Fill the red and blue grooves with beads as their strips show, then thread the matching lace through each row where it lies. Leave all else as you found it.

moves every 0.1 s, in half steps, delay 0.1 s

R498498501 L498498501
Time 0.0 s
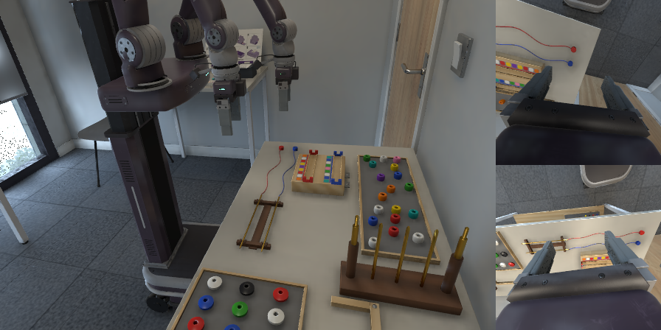C530 R483584449501600500519500598094e450467465 L524591508500600500518500598094e487482536

B500500498
B501500493
B502500485
B503500478
B504500471
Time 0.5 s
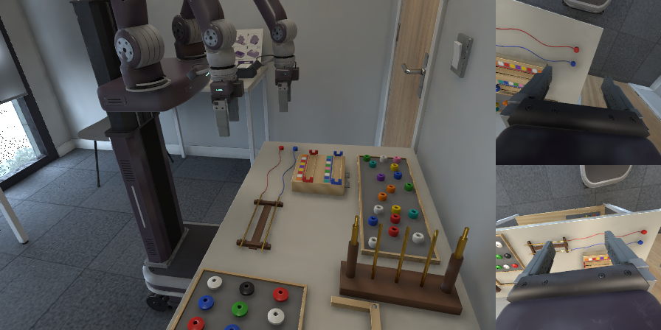C530 R481584446501600500522500598094e449467465 L524591504500600500522500598094e488482534

B505501464
B506501456
B507500450
B508500444
B508500440
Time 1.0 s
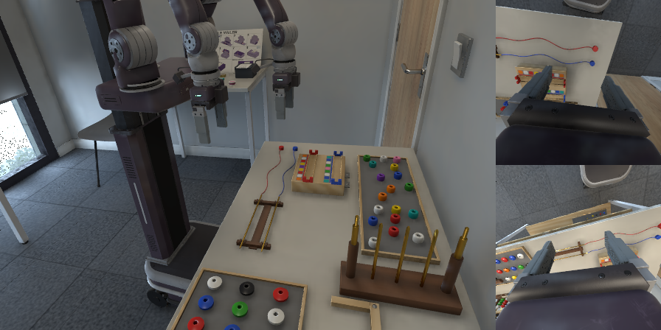C530 R470584437501600500537500593094e442467460 L522591487500600500537500593094e491482523

B509500435
B510501430
B510501426
B510500423
B511500420
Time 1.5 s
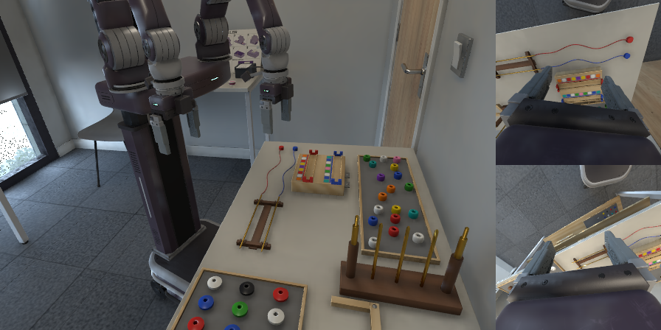C530 R449584425501600500560500580094e429467455 L513591460500600500560500580094e492482504

B511500419
B511500418
B512500417
B512501416
B512501416
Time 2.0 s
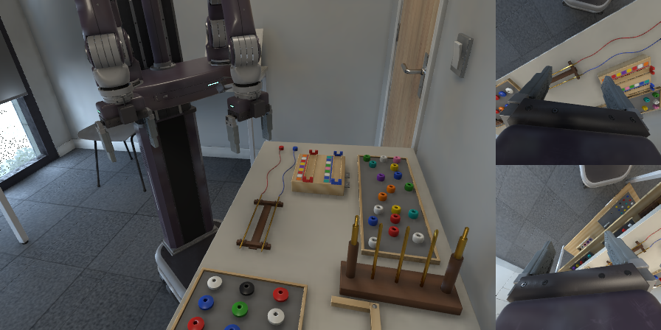C530 R422584418501600500582500558094e412467453 L493591432500600500581500558094e487482480

B511500418
B511500421
B510500424
B510500427
B509500431
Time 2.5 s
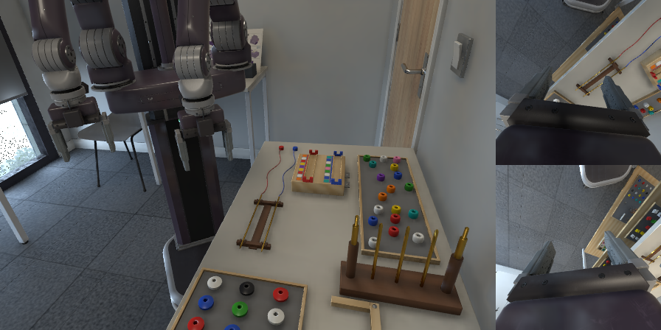C530 R394584420500600499595500531094e395467456 L466591412500600500595500531094e474482460

B509501436
B508501440
B508500446
B507500452
B506501458
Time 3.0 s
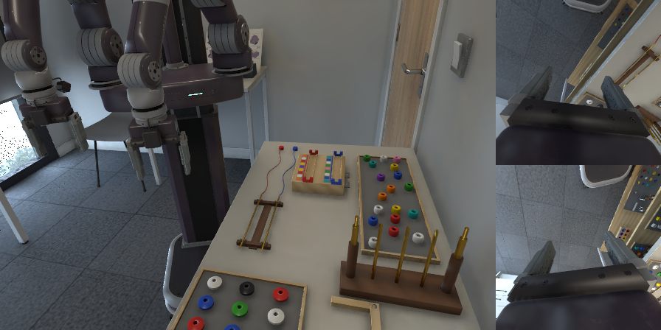C530 R374584427500600499600500508094e383467463 L443591403500600500600500509094e461482447

B504501465
B504500472
B503500479
B502500486
hold
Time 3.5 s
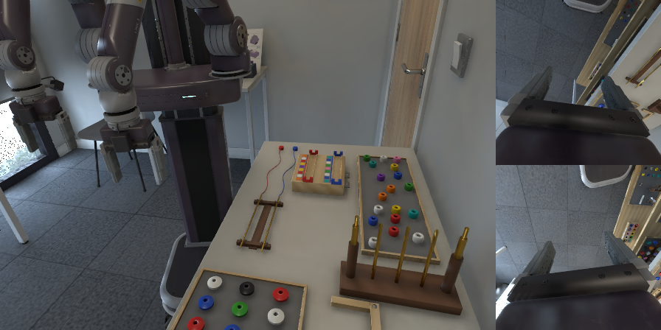C530 R365584433500600499600500497094e377467467 L431591401500600500600500497094e453482442

hold
hold
E504500
E520500
E546500
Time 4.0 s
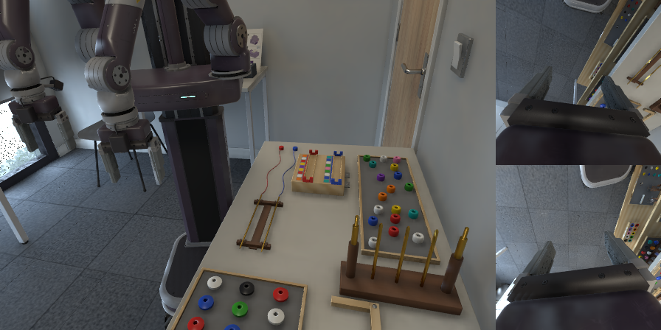C530 R365584433500600499600500497094e377467467 L430591401500600500600500497094e452482442

E577500
E607500
E632500
E649500
E659500
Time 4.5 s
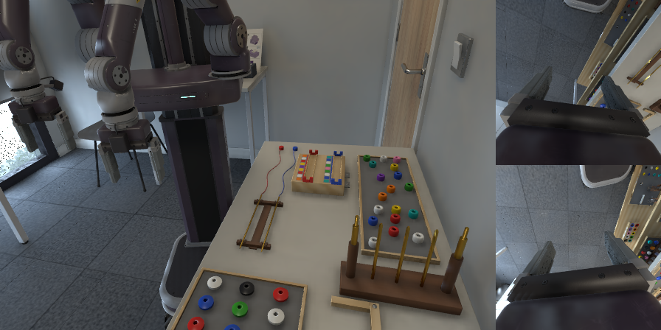C530 R365584433500600499600500497094e377467467 L430591401500600500600500497094e452482442

E659500
E650500
E633500
E609500
E578500
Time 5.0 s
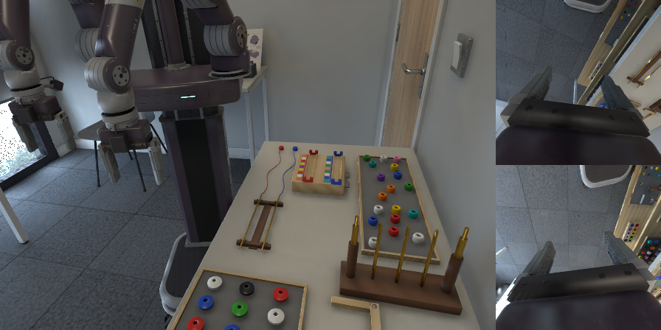C530 R365584433500600499600500497094e377467467 L430591401500600500600500497094e452482442

E545500
hold
hold
hold
hold
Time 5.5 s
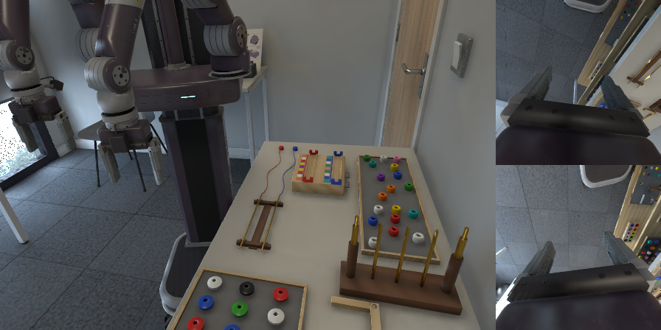C530 R365584433500600499600500497094e377467467 L430591401500600500600500497094e452482442

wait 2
L511496503498494501460
L522494505497486499460
L545494508493470500460
L567496511489452497468
L596502517486440497500
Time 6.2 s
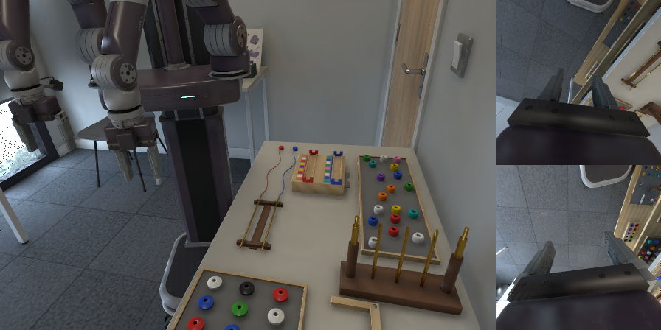C530 R365584433500600499600500497094e377467467 L435591401500600497600500509053e455480443

L618506518485436495500
L628508519487438494500
L631510520490446492500
L632512521492452491500
L629512521492456491500
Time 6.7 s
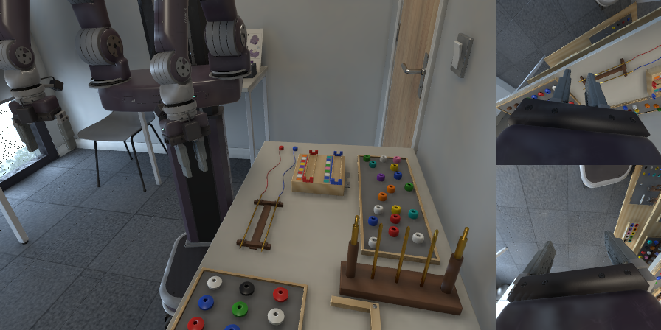C530 R365584433500600499600500497094e377467467 L466593406508599488580501560030e469476446

L631514520492456491500
L631514520494456490500
L632514521496456489500
L631514520496454489500
L631514520495452487500
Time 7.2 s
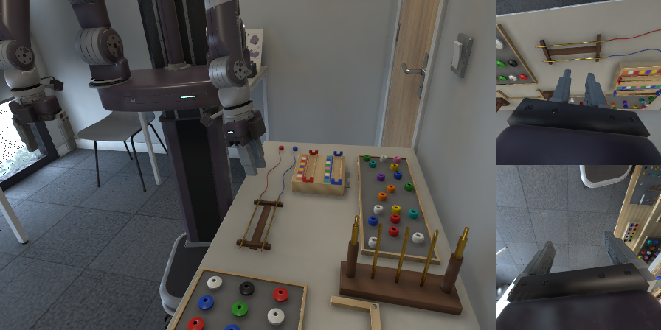C530 R365584433500600499600500497094e377467467 L501597411520597488549500587030e486479448

L633516520496450486500
L633516520498446485500
L631518520500442484500
L631518520501440483500
L629520521501440483500e561552477
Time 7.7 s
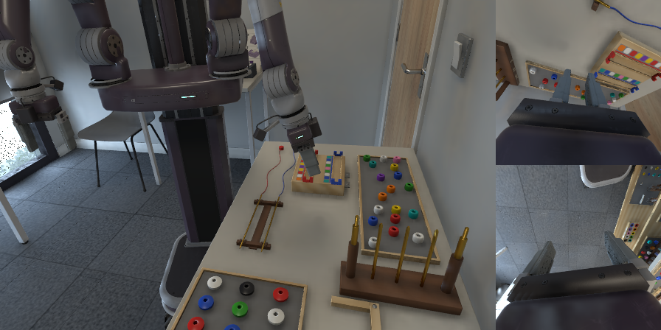C530 R365584433500600499600500497094e377467467 L536603416534594499502500600030e502489448

L628520519503442482500e567554476
L626522520504446484500
L622524520505448485500
L615526520506448487500
L589524516505456490500
